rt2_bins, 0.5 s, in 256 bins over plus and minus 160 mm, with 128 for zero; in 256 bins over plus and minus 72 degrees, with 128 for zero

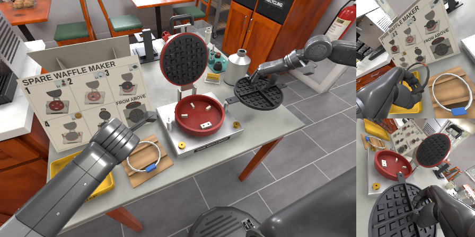R 500 -267 937, 2 2 -100, 71 70 3, 15, tips 15 33 124, 23 64 125, 6 62 125, -10 43 56, -22 42 51. L 441 337 922, 0 0 -100, -92 -40 0, 11, tips 16 -34 124, 24 -60 126, 6 -61 125, -11 -43 56, -22 -42 51. Base. Camera 133 266 1394, 59 -25 -77, -39 -92 0

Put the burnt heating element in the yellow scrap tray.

0 128 128 128 128 128 128 254 128 128 128 128 128 128 128 128 128 128 128 128 128 128 128 122 205 91 128 128 141 255 127 128 129 128 128 128 128 128 128 128 128 128 128 128 128 128 128 128
